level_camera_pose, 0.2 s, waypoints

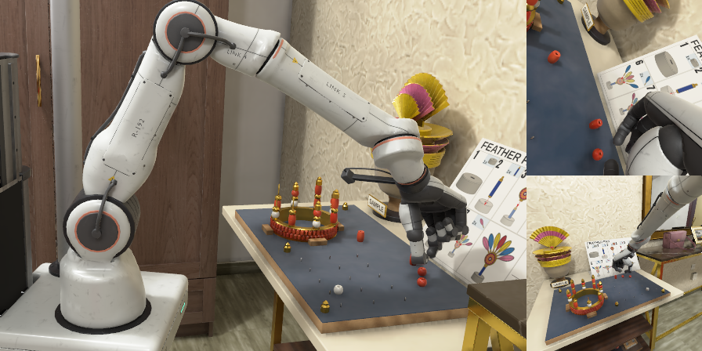R 367 470 1108, 22 96 -17, 58 1 81, 12, tips 24 42 154, 25 90 157, 9 62 106, -14 57 94, -30 56 84. Camera 527, 2 27 96, 100 -6 0
R592618527522596483558501581012t500500500i500500500m500500500r500500500l500500500

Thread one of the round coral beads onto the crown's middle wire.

R591620528522596484558501581012t501500501
